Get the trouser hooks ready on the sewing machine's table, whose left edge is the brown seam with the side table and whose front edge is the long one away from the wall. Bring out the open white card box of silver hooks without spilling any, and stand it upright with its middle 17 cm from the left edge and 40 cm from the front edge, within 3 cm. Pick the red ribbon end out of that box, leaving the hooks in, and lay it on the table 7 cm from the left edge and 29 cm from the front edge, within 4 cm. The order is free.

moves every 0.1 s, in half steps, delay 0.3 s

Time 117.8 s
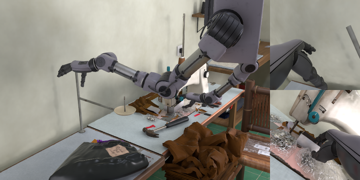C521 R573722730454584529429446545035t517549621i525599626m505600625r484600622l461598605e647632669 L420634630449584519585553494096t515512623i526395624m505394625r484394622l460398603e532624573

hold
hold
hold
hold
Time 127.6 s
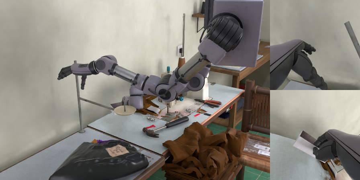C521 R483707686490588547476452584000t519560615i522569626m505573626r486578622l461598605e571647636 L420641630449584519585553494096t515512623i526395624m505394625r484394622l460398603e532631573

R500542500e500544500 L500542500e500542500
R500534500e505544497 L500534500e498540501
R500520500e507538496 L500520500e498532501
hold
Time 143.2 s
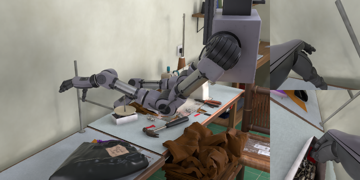C521 R473722696489599510412495453000t521545623i521555626m505540564r489537559l473536555e566654667 L420654630449584519584553494096t515512623i526395624m505394625r484394622l460398603e532644573

R505494513499500503500
hold
hold
hold
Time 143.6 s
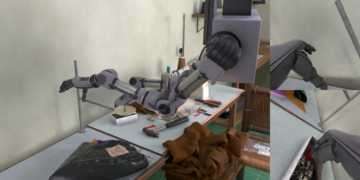C521 R474719698488599509412494453000t521545623i521555626m505540564r489537559l473536555e569654669 L420654630449584519585553494096t515512623i526395624m505394625r484394622l460398603e532644573

Rt500495502i501508501
Rt499493502
Ri501509501
Ri501509500
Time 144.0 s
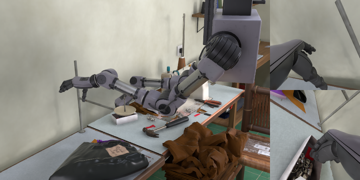C521 R474719699488599509412493453000t521545623i521555626m505540564r489537559l473536555e569654669 L420654630449584519585553494096t515512623i526395624m505394625r484394622l460398603e532644573

Rt500498500i501509500
Ri501509499
Ri501508499
hold
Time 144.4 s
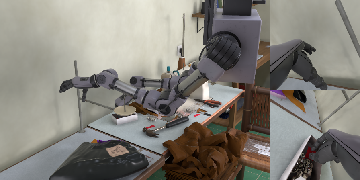C521 R474719698488599509412493453000t520538625i522566627m505540564r489537559l473536555e569654669 L420654630449584519585553494096t515512623i526395624m505394625r484394622l460398603e532644573

Ri500502499
hold
hold
hold
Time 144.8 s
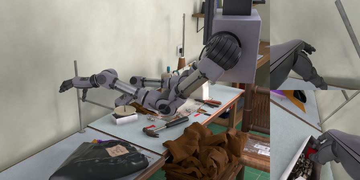C521 R474719698488599509412493453005t520537625i523575626m505540564r489537559l473536555e569654669 L420654630449584519585553494096t515512623i526395624m505394625r484394622l460398603e532644573

R500508500
R500516500
R500518500
R500514500
R500508500
Rt499500500
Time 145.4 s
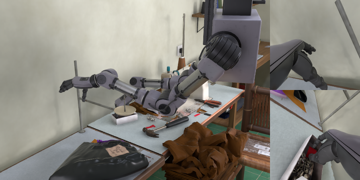C521 R474721698488599509412493453005t520537625i523575625m505540564r489537559l473536555e568654669 L420654630449584519585553494096t515512623i526395624m505394625r484394622l460398603e532644573

hold
Rt498500500
Rt498501500i499492500
Rt498503500i499491501
R502506499t498503499i499486498
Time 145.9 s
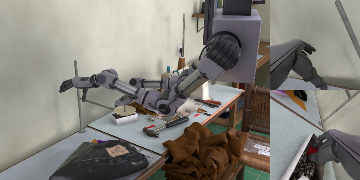C521 R474722699488599509412493453005t521538624i523575625m505540564r489537559l473536555e567654669 L420654630449584519585553494096t515512623i526395624m505394625r484394622l460398603e532644573

Rt500503499i499485497
Rt501501499i499484495
Rt503500499i499486496
Rt505498500i499490497
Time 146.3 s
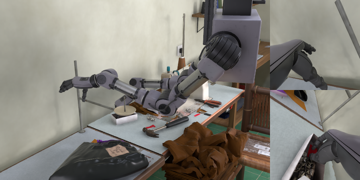C521 R474722699488599509412493453000t518540624i522563625m505540564r489537559l473536555e567654669 L420654630449584519585553494096t515512623i526395624m505394625r484394622l460398603e532644573

Rt506496501
Rt506496502
Rt504496502
Rt502497502i500496498
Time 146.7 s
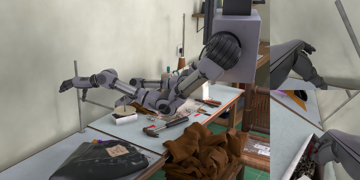C521 R474722699487599509412493453000t520539623i521550622m505540564r489537559l473536555e567654669 L420654630449584519584553494096t515512623i526395624m505394625r484394622l460398603e532644573

Rt499497502
Rt496498501
R505506497t493498501
R506494499501500497500t492499500
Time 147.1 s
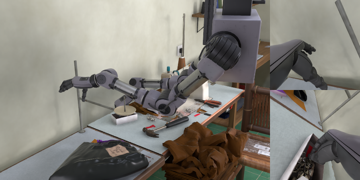C521 R474722699487599509412493453000t523537625i521549621m505540564r489537559l473536555e567653669 L420654630449584519584553494096t515512623i526395624m505394625r484394622l460398603e532644573

R504482503502500495500t492499499
R500482504t499501499
Rt504502499
Rt505502500
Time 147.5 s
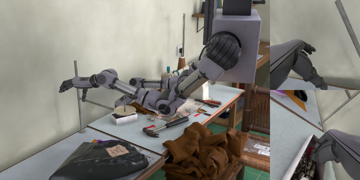C521 R475721698489599509412494453000t516535626i520547620m505540564r489537559l473536555e568654669 L420655630449584519585553494096t515512623i526395624m505394625r484394622l460398603e532644573

Rt504502500
Rt503505499i501512505
Ri501512504
Ri501512503
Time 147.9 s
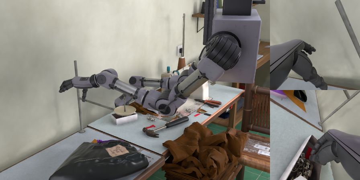C521 R475719699490599510412496453000t518535625i520546620m505540564r489537559l473536555e568654669 L420654630449584519585553494096t515512623i526395624m505394625r484394622l460398603e532644573

Ri501510501
Ri501512501
Ri501513501
Ri501510501
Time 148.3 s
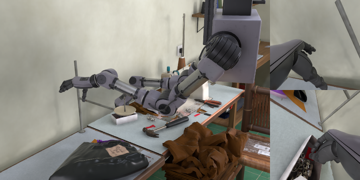C521 R475719699490599510412495453000t520540624i522559624m505540564r489537559l473536555e568654669 L420654630449584519585553494096t515512623i526395624m505394625r484394622l460398603e532644573

hold
Ri500502500
hold
hold
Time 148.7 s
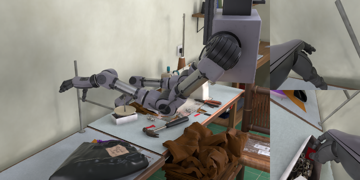C521 R475719699490599510412495453001t520540624i523573625m505540564r489537559l473536555e568654669 L420654630449584519585553494096t515512623i526395624m505394625r484394622l460398603e532644573

R501506502502492499500
R502514504501484497500
R503516505501486497500
R502516504
R502512499
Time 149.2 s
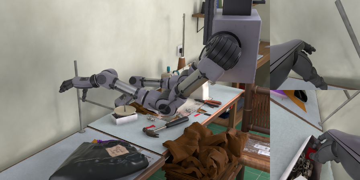C521 R475720699490599510413496450002t520540624i523574625m505540564r489537559l473536555e566652670 L420654630449584519585553494096t515512623i526395624m505394625r484394622l460398603e532644573

hold
hold
Ri499492501
Rt500501499i499491501
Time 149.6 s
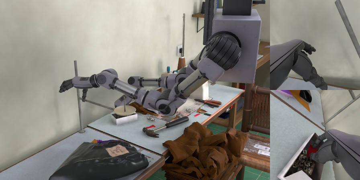C521 R475722700490599510416497446002t520540624i523574625m505540564r489537559l473536555e564651671 L420654630449584519584553494096t515512623i526395624m505394625r484394622l460398603e532644573

Rt500502499i499490501
Rt500501499i499488499
Ri499487498
R507508501t500499501i499487497
Ri499491498
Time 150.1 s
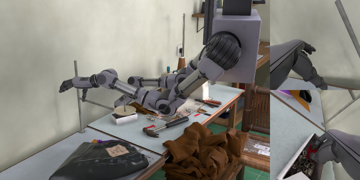C521 R474722699490599510416497446000t520542623i522567627m505540564r489537559l473536555e564651671 L420654630449584519584553494096t515512623i526395624m505394625r484394622l460398603e532644573

Ri499493498
Rt500497501
Rt500496501
Rt500495502
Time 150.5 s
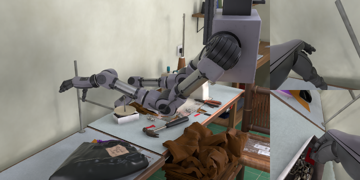C521 R475722699490599510416497446000t520542624i521554625m505540564r489537559l473536555e564651671 L420654630449584519584553494096t515512623i526395624m505394625r484394622l460398603e532644573

Rt500496501
R504504500t500495502
R502492499500500500500t499495501
R501480497499500503500t499496501
R499482498t500501499i500498499
Rt500504499
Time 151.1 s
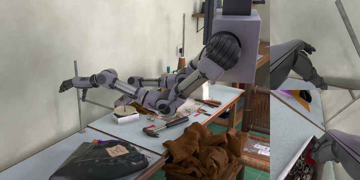C521 R475722699490599510416497446000t520539625i521552624m505540564r489537559l473536555e565652671 L420654630449584519584553494096t515512623i526395624m505394625r484394622l460398603e532644573

hold
hold
R500500500t500501500i500502500
Ri501509501
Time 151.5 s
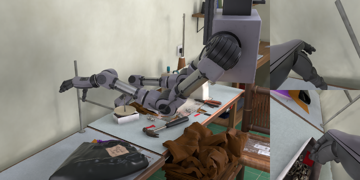C521 R475719699489599509416496446000t520538625i521551624m505540564r489537559l473536555e566652671 L420654630449584519585553494096t515512623i526395624m505394625r484394622l460398603e532644573

hold
Ri501509501
Ri501511501
Rt500499500i501512501
Ri501512501
